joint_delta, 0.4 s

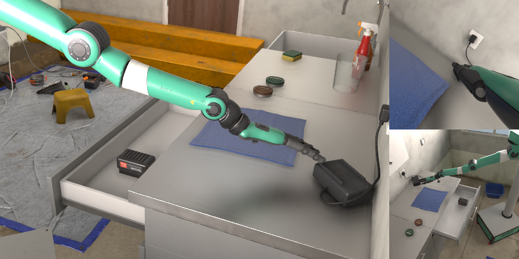R joints 31 58 17 -2 -22 3, 866 -448 157, 23 -14 -96, 82 -51 28, 35, tips 73 128 92, 37 177 119, 6 189 126. Camera 244 -1269 815, 36 80 -48, 92 -38 5

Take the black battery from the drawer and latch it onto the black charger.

R501499495502502498501t500500501i500500499m500500500
